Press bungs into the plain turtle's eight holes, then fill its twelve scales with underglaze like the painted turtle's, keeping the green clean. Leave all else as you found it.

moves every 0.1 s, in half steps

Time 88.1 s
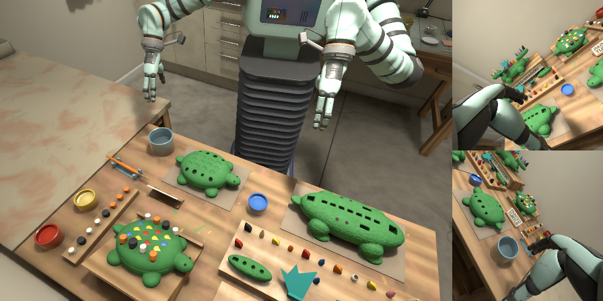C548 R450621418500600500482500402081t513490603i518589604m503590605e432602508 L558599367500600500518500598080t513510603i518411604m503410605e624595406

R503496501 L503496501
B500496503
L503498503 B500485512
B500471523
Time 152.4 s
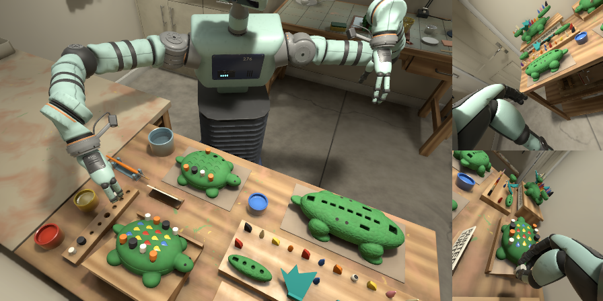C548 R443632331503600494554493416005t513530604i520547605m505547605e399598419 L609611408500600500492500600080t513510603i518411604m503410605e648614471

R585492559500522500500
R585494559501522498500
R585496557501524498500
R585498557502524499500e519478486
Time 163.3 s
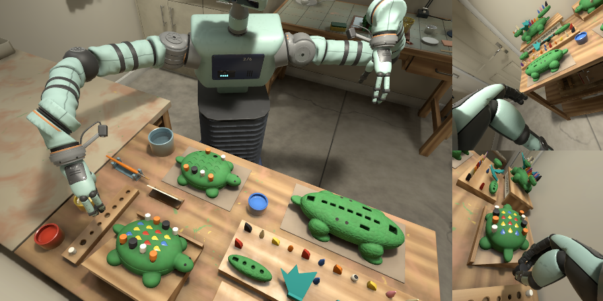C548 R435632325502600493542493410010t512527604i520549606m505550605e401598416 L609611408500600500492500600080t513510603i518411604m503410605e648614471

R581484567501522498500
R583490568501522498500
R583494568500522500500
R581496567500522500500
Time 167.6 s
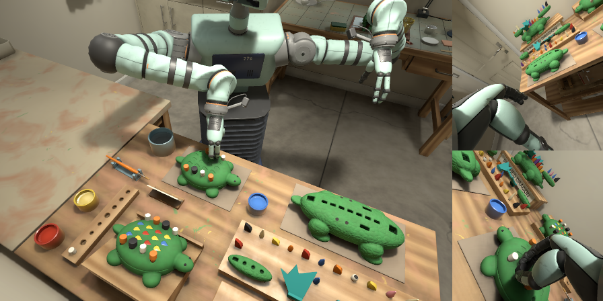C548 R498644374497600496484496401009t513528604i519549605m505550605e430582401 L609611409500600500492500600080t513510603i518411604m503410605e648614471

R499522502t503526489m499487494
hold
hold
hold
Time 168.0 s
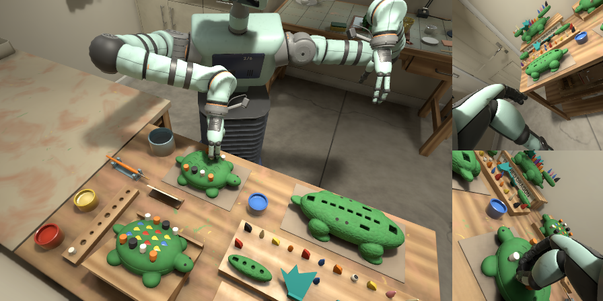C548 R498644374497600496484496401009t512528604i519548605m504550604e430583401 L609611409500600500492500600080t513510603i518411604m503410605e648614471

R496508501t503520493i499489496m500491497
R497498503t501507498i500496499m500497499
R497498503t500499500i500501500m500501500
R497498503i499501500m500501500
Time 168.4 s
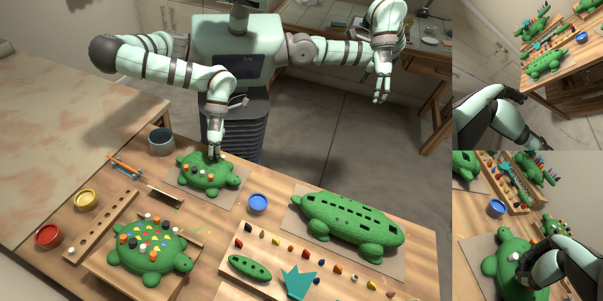C548 R498644373497600497484497401012t512526604i519550606m504551604e430582401 L609611408500600500491500600080t513510603i518411604m503410605e648614471

R497496503t500499500i499502500m500502500
R497492503t500498500i499502500m500502500
R499480502t500495500i499507500m500506500
R499470504t500494500i500509499m501507500
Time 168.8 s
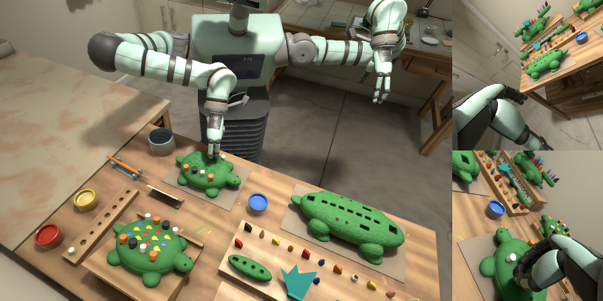C548 R498642374497600498484497401019t512523604i518555606m504555605e430581402 L609611408500600500492500600080t513510603i518411604m503410605e648614471

R499474519503500497500t501496500i501507499m501505500
R498484532505500495500i502503499
R498498523i501500500
R498510509i501499500
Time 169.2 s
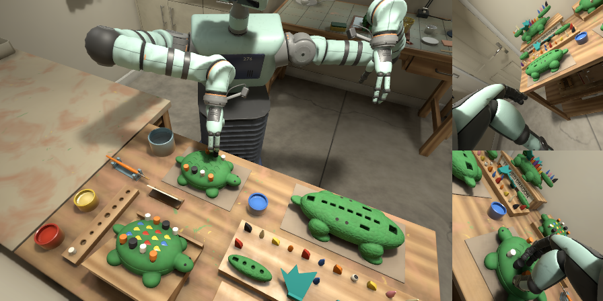C548 R498640378500600499483499401026t513520604i520559605m505558605e429578404 L609611409500600500492500600080t513510603i518411604m503410605e648614471

R496520501
R494522500
R494520502502500499500m500501501
R494518502i500501501m500502502
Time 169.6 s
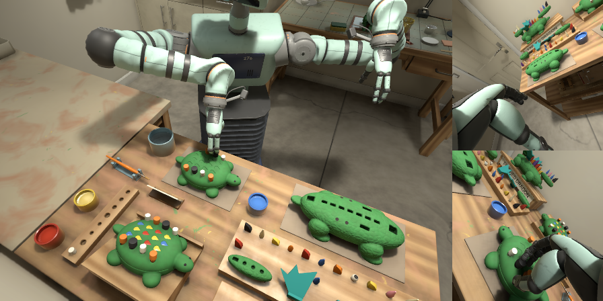C548 R497641378500600498484498401025t513520604i520558604m505557604e428580403 L609611409500600500491500600080t513510603i518411604m503410605e648614471

hold
Ri500501502m500503502
Rm501504502
R499508504i500503502
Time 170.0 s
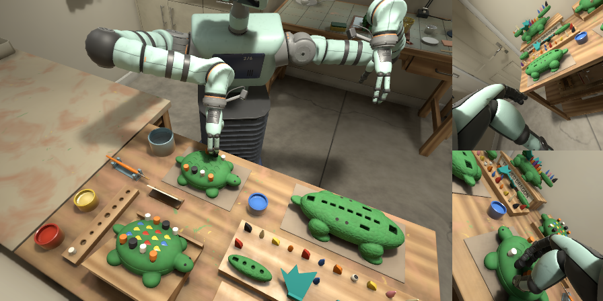C548 R497641378500600498484498401025t513520604i520557605m505557605e428580403 L609611409500600500492500600080t513510603i518411604m503410605e648614471

R501496504t500502500i500500501m500501501
R501486502t500504500i500499500m500498500
R496478499t501512497i500494498m499493498
R483476490t502521494i499489497m499489496
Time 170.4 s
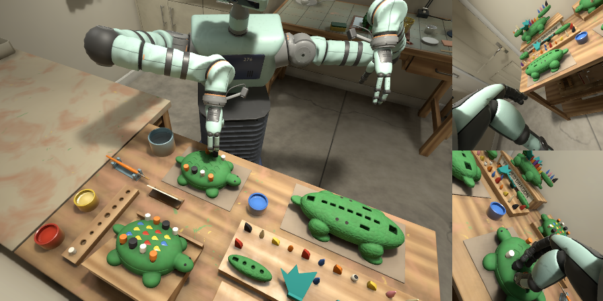C548 R497638377500600500484500401015t513527603i520554605m505554604e428578404 L609611408500600500492500600080t513510603i518411604m503410605e648614471

R466482476t500498500i501500500m500501500
R446488457498498501500t499492502i501504501
R429492441
R421494433498498499500
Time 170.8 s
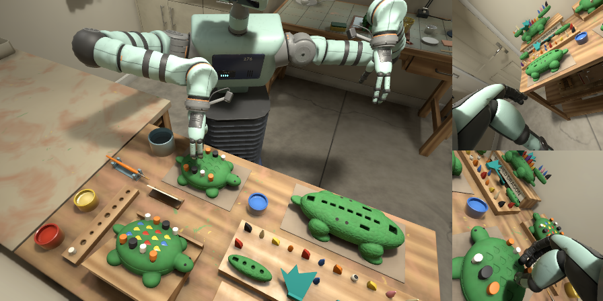C548 R484636366500600499485499401020t513524604i520556605m505556605e417582408 L609611408500600500492500600080t513510603i518411604m503410605e648614471

R419494431t500498501
R417496432496498501500
R416498430
R418498429498498501500
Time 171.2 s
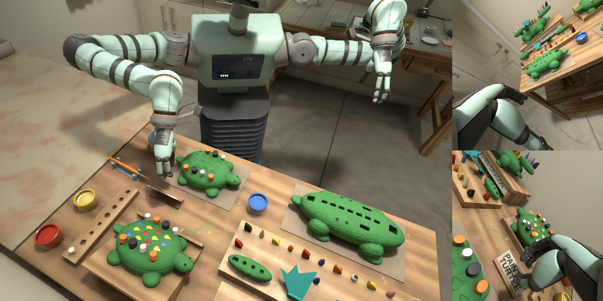C548 R466636350500600498486498401021t513522605i520556605m505556605e406588414 L609611409500600500492500600080t513510603i518411604m503410605e648614471

R418498429496498501500
R418498429496498501500
R419498431496498501500
R419498431
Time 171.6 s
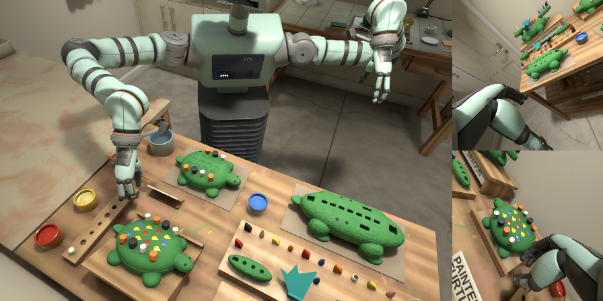C548 R447636334499600496488496401021t513523605i520556605m505556605e402592416 L609611408500600500492500600080t513510603i518411604m503410605e648614471

R420498431496498499500
R422502430
R420508431496498501500e518518476
R422518430e527522470
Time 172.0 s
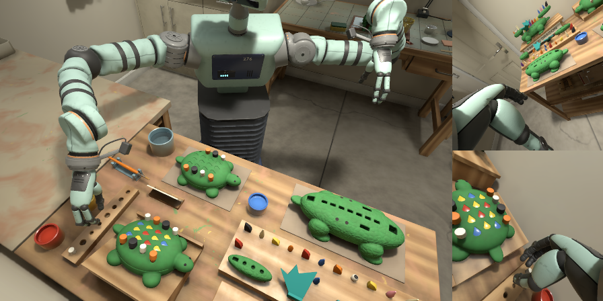C548 R429637318500600495489495401021t513523605i520556605m505556605e404596414 L609611408500600500492500600080t513510603i518411604m503410605e648614471

R425526434496498501500
R439534444
R453534457496498501500
R472530475
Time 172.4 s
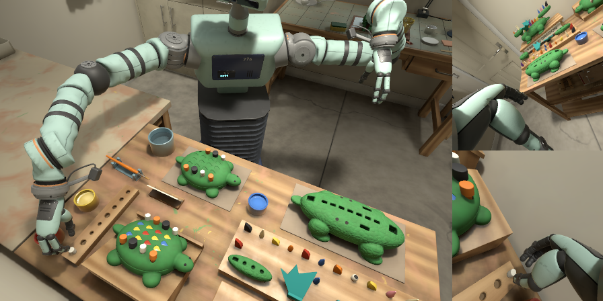C548 R416645306499600494491494401021t513523605i520556605m505556605e410603407 L609611408500600500492500600080t513510603i518411604m503410605e648614471

R491522490
R501510498
hold
hold
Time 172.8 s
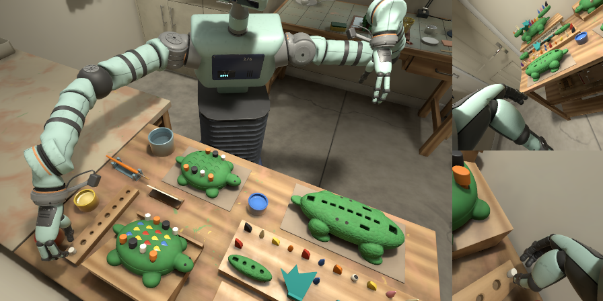C548 R415647305499600493491493401021t513523605i520556605m505556605e412605405 L609611408500600500492500600080t513510603i518411604m503410605e648614471

hold
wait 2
R504496505
hold
hold
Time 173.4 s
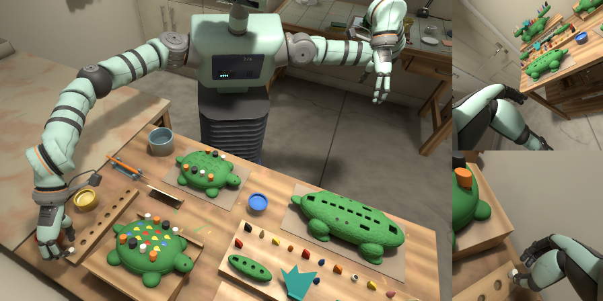C548 R416647305499600493491493401021t513523605i520556605m505556605e412605405 L609611408500600500492500600080t513510603i518411604m503410605e648614471

hold
R499510502t500506500i500496501m500496501
R499520502
R499524502t500506500i500495500m500495500
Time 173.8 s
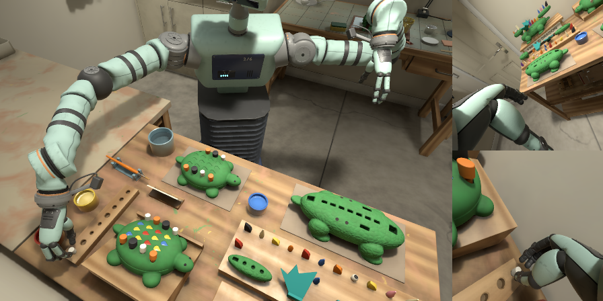C548 R416651305499600493491493401014t513527605i520553606m505553606e412606405 L609611408500600500492500600080t513510603i518411604m503410605e648614471

R499522504t500505500i500493500m500494500
R499512504t500505500i500493500m500494500
Rt500505500i499493500m500494500
Rt500503499i499497499m500498499
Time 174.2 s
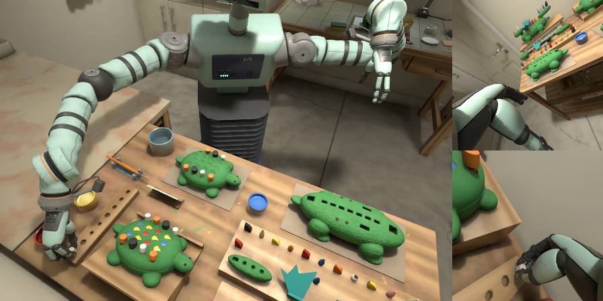C548 R416653305499600493491493401006t513529606i521548607m505548606e411608405 L609611408500600500491500600080t513510603i518411604m503410605e648614471

R501496502t501509497i498496498m500497498
R501488502t502515494i498494497m500495497
R501472504t502516494i498493497m500495497
R504450507t501514495
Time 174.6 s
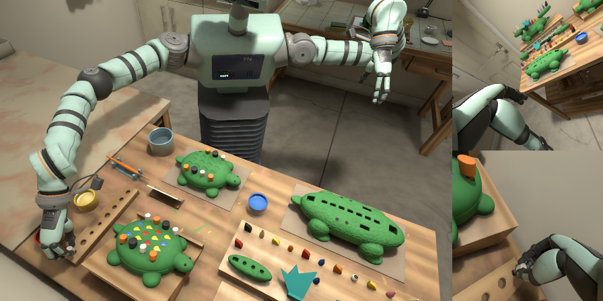C548 R416650305499600493491493401005t513531604i520549606m506549605e411607405 L609611408500600500492500600080t513510603i518411604m503410605e648614471

R511434516t501513495i499492497m499494497
R527436530
R540446547500502500500e475462528
R555458562e470464533
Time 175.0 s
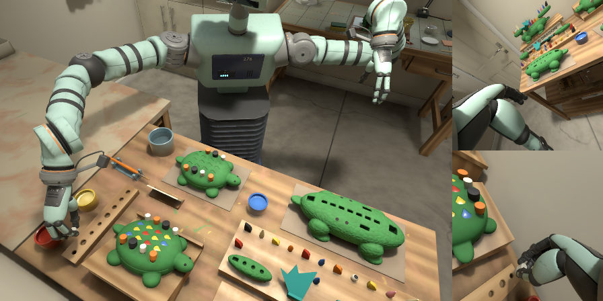C548 R423637313499600492490492401004t513532604i521548606m505549605e407599410 L609611408500600500491500600080t513510603i518411604m503410605e648614471

R566466573502502499500e472468535
R570478578501502498500
R571486578501502498500
R572496578502502499500
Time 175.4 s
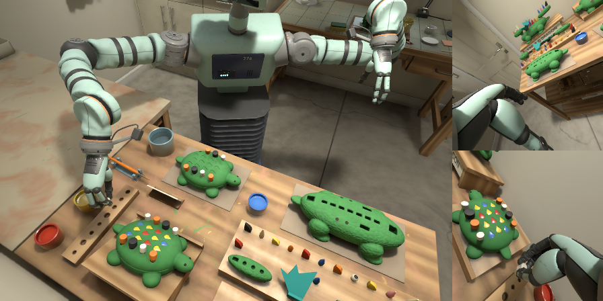C548 R438633329499600492488492401004t513532604i521548606m505549605e400593418 L609611408500600500491500600080t513510603i518411604m503410605e648614471

R572496578502502499500
R572498578502502499500
R574498579502502499500
R574498579
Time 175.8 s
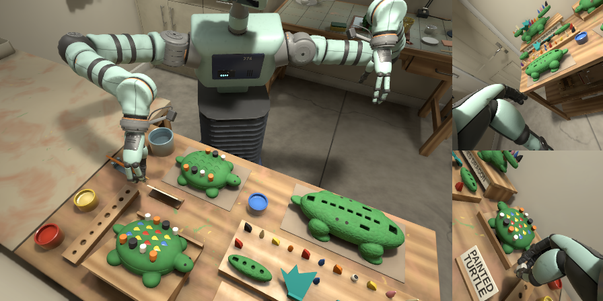C548 R454633346499600492486492401004t513532604i521548606m505549605e399590421 L609611408500600500491500600080t513510603i518411604m503410605e648614471

R572498578502502499500
R572500578502504499500e524478483
R574500579
R574502579504502499500
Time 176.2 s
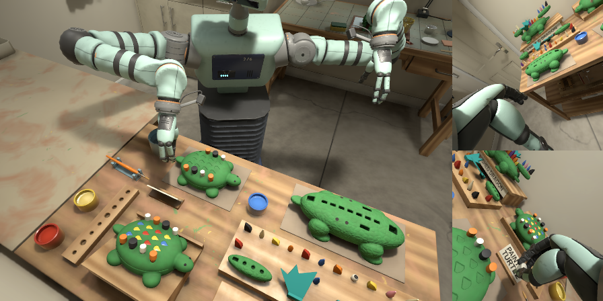C548 R470633363499600492484492402004t513532604i521548606m505549605e403586418 L609611408500600500492500600080t513510603i518411604m503410605e648614471

R571504578
R564506572502502499500
R555508562
R537506544502502499500
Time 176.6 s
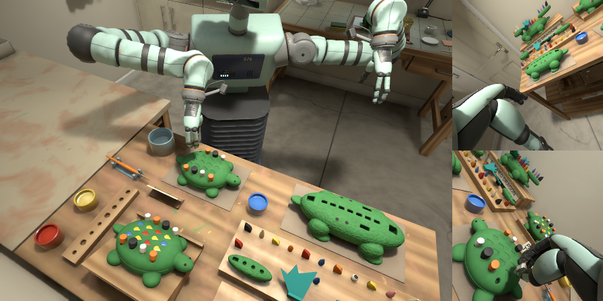C548 R484635377499600493483492402004t513532604i521548606m505549605e413581412 L609611408500600500491500600080t513510603i518411604m503410605e648614471

R522502525
R510500512
hold
hold
hold
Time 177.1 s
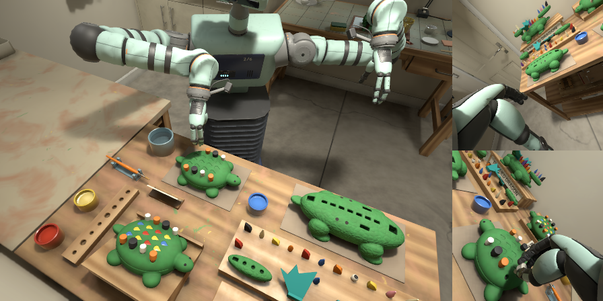C548 R486636379499600493482493402004t513532604i521548606m505549605e417579410 L609611408500600500492500600080t513510603i518411604m503410605e648614471

hold
hold
R497498503t502512496i497492497
hold
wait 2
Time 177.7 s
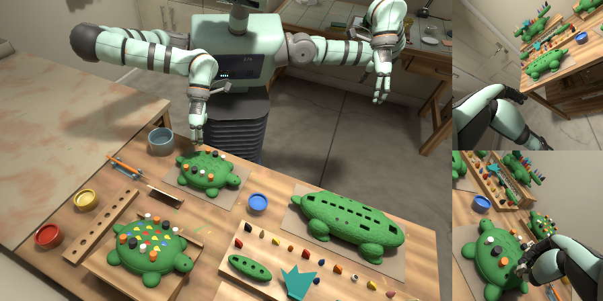C548 R485636379499600493482493402004t513531604i520548606m505549605e416579410 L609611408500600500492500600080t513510603i518411604m503410605e648614471

R499504502
R499512502
R499518502498500501500
R501520502
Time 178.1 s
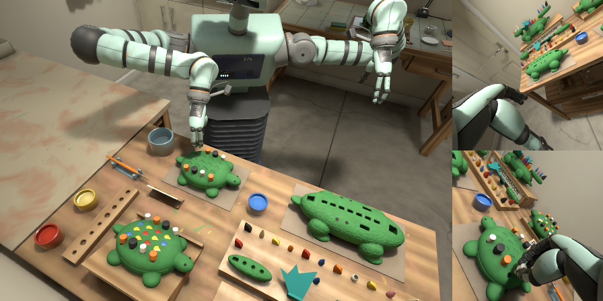C548 R486639379499600493482493402004t513531604i520548606m505548605e417581409 L609611408500600500492500600080t513510603i518411604m503410605e648614471

R499516502
R499512502
R499510502
R499510502
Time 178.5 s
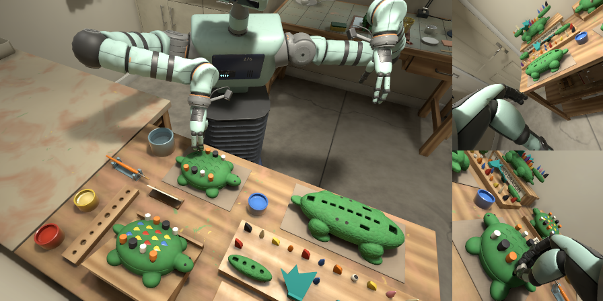C548 R486642379498600493482492402004t513531604i520548606m505548605e418582408 L609611408500600500492500600080t513510603i518411604m503410605e648614471

R499510502
R499510502
hold
R498508501
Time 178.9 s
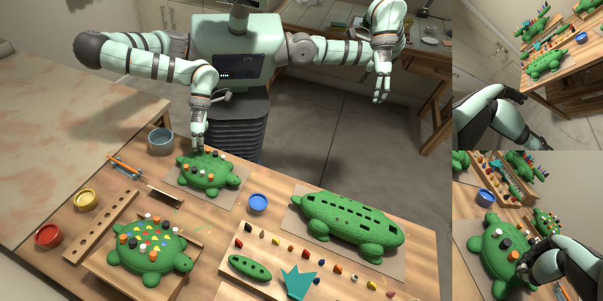C548 R486643380498600492482492402004t513531604i520548606m505548605e418583407 L609611409500600500492500600080t513510603i518411604m503410605e648614471

hold
hold
R497512503t501515494i498491496m500493497
R497516505t502519492i498489496m500491496
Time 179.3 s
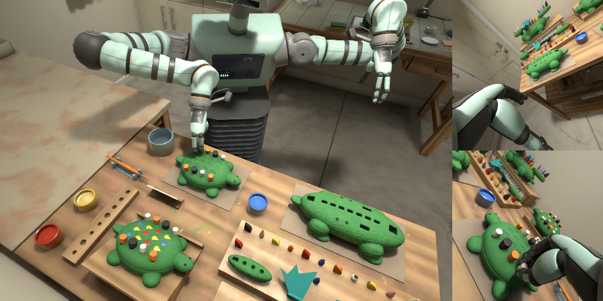C548 R486644379498600492482492402004t512532604i520548605m505548605e418583407 L609611409500600500492500600080t513510603i518411604m503410605e648614471

R499518504i498488495
R499520502t503519491m500490495
R496518501
Rt502515494i498492497m500493497
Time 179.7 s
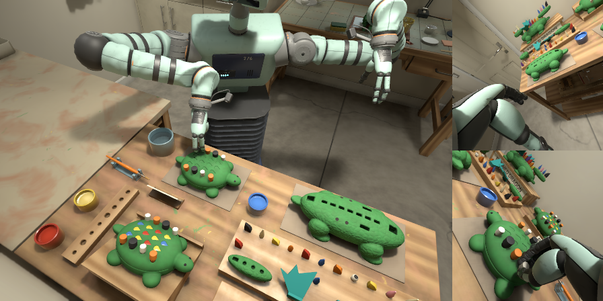C548 R486645380498600492483491402002t512533603i521547605m505548604e418584407 L609611409500600500492500600080t513510603i518411604m503410605e648614471

R496508499t501505499i499498500m500498500
R496500499t500499500i500501500m500500501
R496498501t500499500i499502500m500501501
R496498501t500499500i500502500m500502500
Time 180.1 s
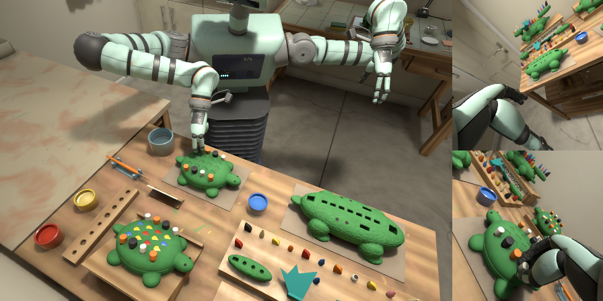C548 R486645380498600493482492402006t512530604i521548605m505549605e418584407 L609611408500600500492500600080t513510603i518411604m503410605e648614471

R497496503t500499500i500503500m500503500
R499492502t500495500i500508500m500507500
R499480502t500493500i500508499m500508500
R499470504502500499500i499506500m501506501
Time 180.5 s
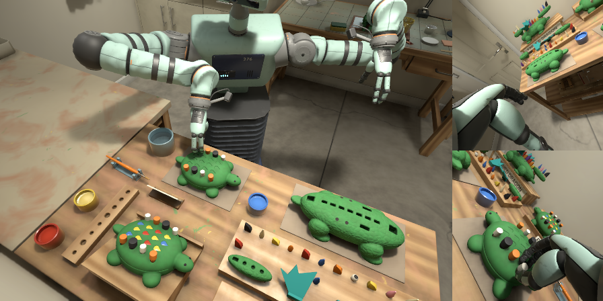C548 R486643380498600492482492402016t512526604i521555605m505555605e418583407 L609611408500600500492500600080t513510603i518411604m503410605e648614471

R499474513508500498500i499502500m501501500
R500484521513500496500m501499500
R500498516510500497500i500499500
R498512507504500499500
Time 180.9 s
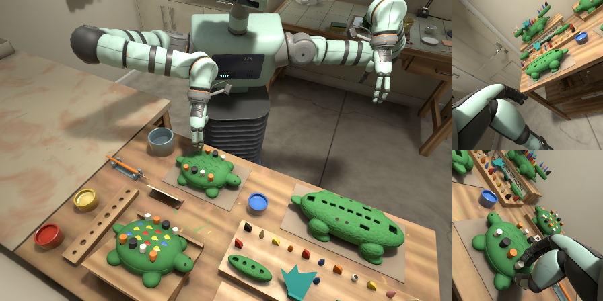C548 R486640383500600499482499402021t512523604i520557605m506557605e417581409 L609611409500600500492500600080t513510603i518411604m503410605e648614471

R496522499
R494526500m500500501
R494526502
hold
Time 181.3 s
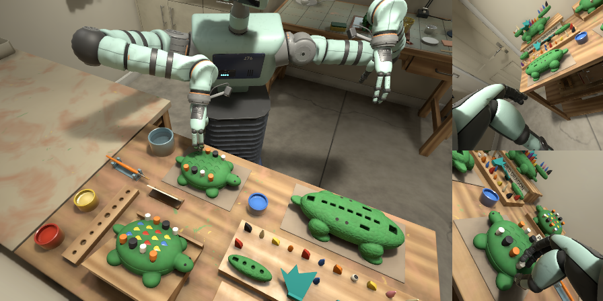C548 R486642383500600498483498402018t512523604i520554604m506554604e416582409 L609611409500600500491500600080t513510603i518411604m503410605e648614471

Ri500503502m500503503
Ri500504502m500504502
R495516504m500505503
R497506503i500506503m500506503
